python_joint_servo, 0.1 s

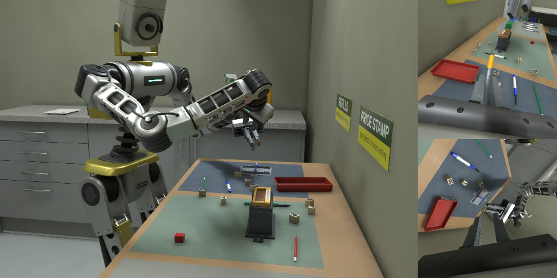R joints 65 16 -45 77 -76 95 161, 451 19 1078, -36 70 -61, -85 3 52, 24. L joints -9 40 5 130 -105 56 -40, 405 177 985, 57 -69 -45, -81 -56 -15, 13. Torso joints 449. Base. Camera 885 -1071 1262, -46 87 -20, 88 47 0
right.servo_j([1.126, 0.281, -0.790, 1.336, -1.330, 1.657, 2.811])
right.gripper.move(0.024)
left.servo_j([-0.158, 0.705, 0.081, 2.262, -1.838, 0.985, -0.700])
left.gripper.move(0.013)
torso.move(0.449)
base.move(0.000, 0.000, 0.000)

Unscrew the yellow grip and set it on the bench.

right.servo_j([1.125, 0.280, -0.791, 1.332, -1.328, 1.658, 2.816])
left.servo_j([-0.141, 0.593, -0.007, 2.322, -1.945, 0.918, -0.689])
left.gripper.move(0.000)
torso.move(0.450)
